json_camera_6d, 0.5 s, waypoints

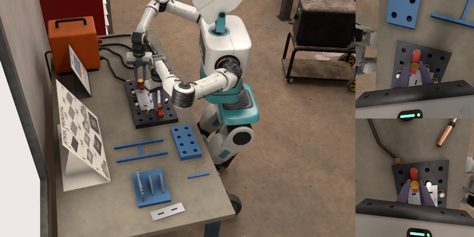R -196 -198 2092, -2 75 66, 100 0 2, 29. L -90 -61 1939, -1 75 66, -81 38 -44, 29. Base. Camera 1308, 2 -75 -66
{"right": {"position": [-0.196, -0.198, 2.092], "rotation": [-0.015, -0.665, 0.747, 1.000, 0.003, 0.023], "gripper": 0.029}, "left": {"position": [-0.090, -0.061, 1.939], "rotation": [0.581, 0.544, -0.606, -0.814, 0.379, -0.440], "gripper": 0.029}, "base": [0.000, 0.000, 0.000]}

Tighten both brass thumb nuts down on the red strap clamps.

{"right": {"position": [-0.196, -0.200, 2.090], "rotation": [-0.016, -0.665, 0.747, 1.000, 0.002, 0.024], "gripper": 0.044}, "left": {"position": [-0.091, -0.062, 1.938], "rotation": [0.583, 0.545, -0.603, -0.813, 0.379, -0.443], "gripper": 0.044}, "base": [0.000, 0.000, 0.000]}
